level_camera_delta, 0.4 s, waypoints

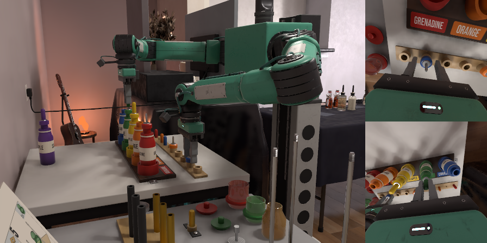R -211 164 1241, 0 100 0, -34 0 94, 13. L 21 326 1032, 0 100 0, -34 0 94, 48. Base. Camera 368, 0 20 98, 100 1 0

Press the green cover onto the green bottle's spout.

R501522500500500500487 L501505500500500500500 B500500500
